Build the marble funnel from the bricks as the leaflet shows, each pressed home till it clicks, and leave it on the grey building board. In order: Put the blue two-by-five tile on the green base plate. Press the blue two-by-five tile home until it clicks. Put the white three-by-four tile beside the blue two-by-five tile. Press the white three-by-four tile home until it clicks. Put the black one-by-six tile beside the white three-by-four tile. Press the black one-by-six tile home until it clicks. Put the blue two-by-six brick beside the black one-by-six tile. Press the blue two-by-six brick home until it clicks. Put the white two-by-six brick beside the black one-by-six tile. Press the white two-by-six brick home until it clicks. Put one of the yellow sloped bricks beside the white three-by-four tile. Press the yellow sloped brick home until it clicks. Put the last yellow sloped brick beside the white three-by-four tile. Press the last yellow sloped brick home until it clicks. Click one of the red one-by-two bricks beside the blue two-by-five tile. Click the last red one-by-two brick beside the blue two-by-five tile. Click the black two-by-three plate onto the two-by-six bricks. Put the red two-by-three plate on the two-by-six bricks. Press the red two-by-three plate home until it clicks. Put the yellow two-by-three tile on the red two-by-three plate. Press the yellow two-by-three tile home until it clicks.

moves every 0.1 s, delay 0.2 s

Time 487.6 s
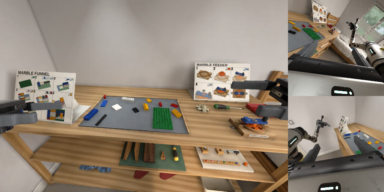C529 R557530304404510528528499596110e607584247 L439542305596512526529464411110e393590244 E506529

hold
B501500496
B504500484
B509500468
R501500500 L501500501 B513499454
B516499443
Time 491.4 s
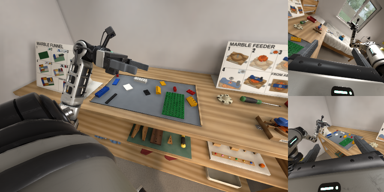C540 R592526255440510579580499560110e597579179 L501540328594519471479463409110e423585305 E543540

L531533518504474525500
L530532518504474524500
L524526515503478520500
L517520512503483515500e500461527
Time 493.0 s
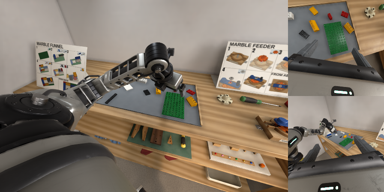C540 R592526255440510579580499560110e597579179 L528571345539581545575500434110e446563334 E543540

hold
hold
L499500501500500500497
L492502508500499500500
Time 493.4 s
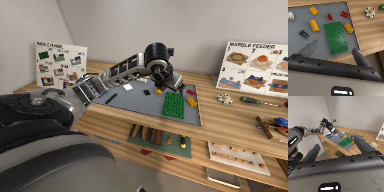C540 R592526255440510579580499560110e597579179 L528571345539581544575500434110e445562334 E543540

L482505516500497500491
L469509528501494499500
L459512537501491499491
L453513543501490499500
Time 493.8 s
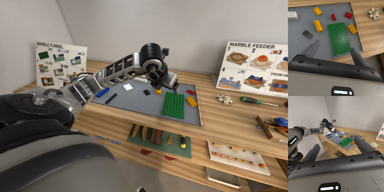C540 R592526255440510579580499560110e597579179 L518574354536580547579500439090e435560332 E543540

L452514544502490500492
L451514545502490500500
L451513545502490499491
L450513544501490499500
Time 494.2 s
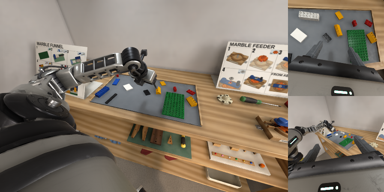C540 R592526255440510579580499560110e597580179 L497580374529579554588501452073e414547325 E543540

L451513544501491499492
L451513545502490499500
L451514544502490500491
L450514544501490500500
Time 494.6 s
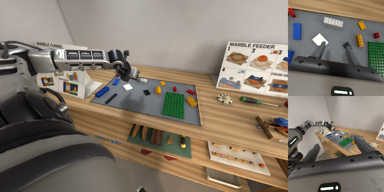C540 R592526255440510579580499560110e597579179 L476586393522577559594500465056e407527320 E543540

L451514544501490499493
L453514542502491499500
L456514539502491500497
L467512529501493500500
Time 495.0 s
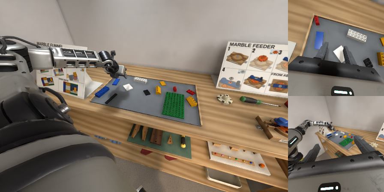C540 R592526255440510579580499560110e597579179 L455592412514576563598500478046e407528320 E543540

L480511518500496500500
L491509509500498500500
L498507503
L500504500
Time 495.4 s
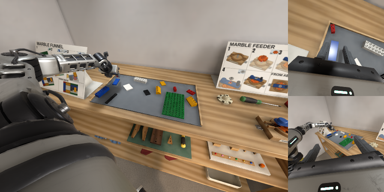C540 R592526255440510579580499560110e597579179 L447596419511576564599500484046e408536322 E543540

hold
hold
hold
L501509499
L501516498501499500500
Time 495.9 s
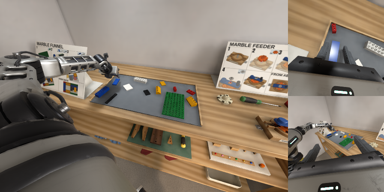C540 R592526255440510579580499560110e597579179 L447597419511576564599500484046e408537322 E543540

L501519498
L501514499
L500508500
L500503500
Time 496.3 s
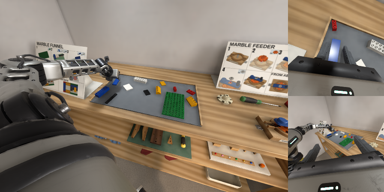C540 R592526255440510579580499560110e597579179 L448604418510575565599500485046e409541322 E543540

hold
L500500500500500500475
hold
hold
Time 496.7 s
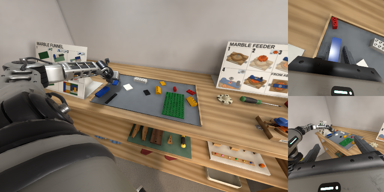C540 R592526255440510579580499560110e597579179 L448605418510575565599500485046e409541322 E543540

hold
hold
hold
L500489500
L501479498500501500500
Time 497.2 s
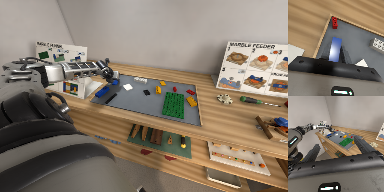C540 R592526255440510579580499560110e597579179 L448604418510575565599500485031e409541322 E543540

L509474492500505500500
L520477484499510500500
L535485473499518500500
L546495463500524500500
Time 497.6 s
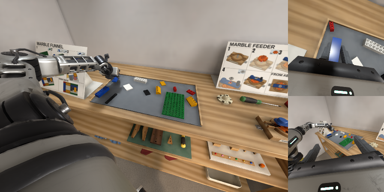C540 R592526255440510579580499560110e597579179 L452595415515575564597500478031e407532321 E543540

L551501458500527500500
L553501457500528500500
L553500456499528500500
L553500455500528499500
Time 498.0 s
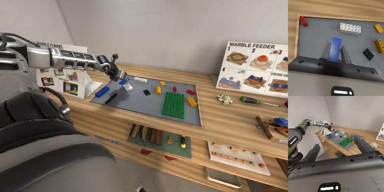C540 R592526255440510579580499560110e597579179 L473594398537575554582501443031e407524320 E543540

L553500455500528499500
L553500455500528499500
L552500455499528500500
L551500455500528500500
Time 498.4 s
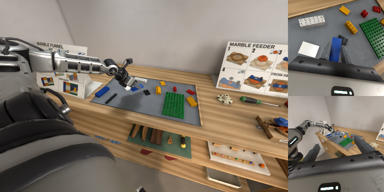C540 R592526255440510579580499560110e597579179 L495594378556575535552500415031e407531321 E543540

L550500455500528500500e519547509
L549500455500528500500
L549500454500528500500
L548500455500527499500
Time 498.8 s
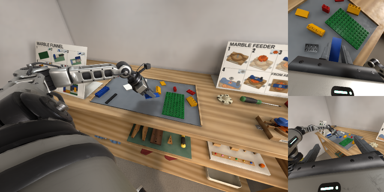C540 R592526255440510579580499560110e597579179 L520593356565576505508500400031e415551324 E543540

L542501461500524499500
L534503468499520500500
L521508479499512500500
L511513489500506500500
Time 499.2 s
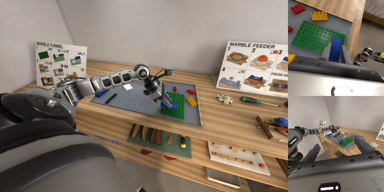C540 R592526255440510579580499560110e597579179 L535594342564575485477500403031e432564329 E543540

L503513497
L501509499
L500505500
hold
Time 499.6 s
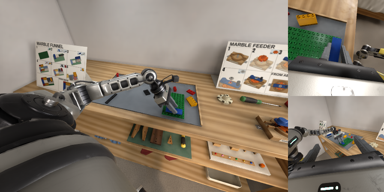C540 R592526255440510579580499560110e597579179 L538599339563575481472500404031e435567328 E543540

hold
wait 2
L499503501
L499505501500499500500
L499506500
